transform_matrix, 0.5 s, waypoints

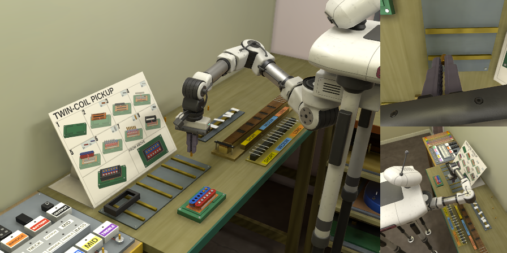R 582 242 101, 1 0 -100, 98 21 1, 6. Base. Camera -175 1440 910, 48 -75 -45, -83 -55 3
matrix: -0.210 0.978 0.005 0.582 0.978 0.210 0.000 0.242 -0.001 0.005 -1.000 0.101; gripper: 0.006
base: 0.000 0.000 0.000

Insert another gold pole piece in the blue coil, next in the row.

matrix: -0.041 0.999 0.004 0.480 0.999 0.041 0.000 0.351 0.000 0.004 -1.000 0.098; gripper: 0.000
